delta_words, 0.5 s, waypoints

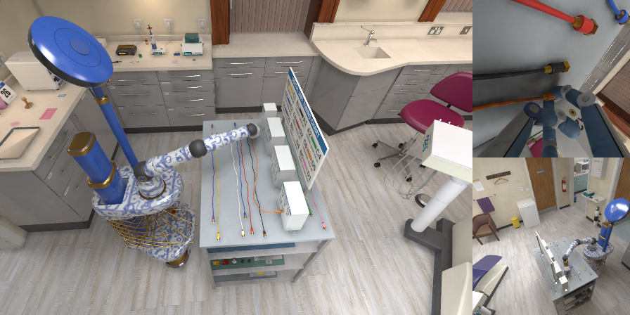R 140 1053 1143, 17 71 69, 16 -71 69, 18, tips 0 29 102, 12 2 146, -10 1 146. Base. Camera 1968, 1 75 66, 100 -2 0

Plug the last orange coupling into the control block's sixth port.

R left 31 up 50 near 72 cw 14 close 15t500499500i483497492m515498493
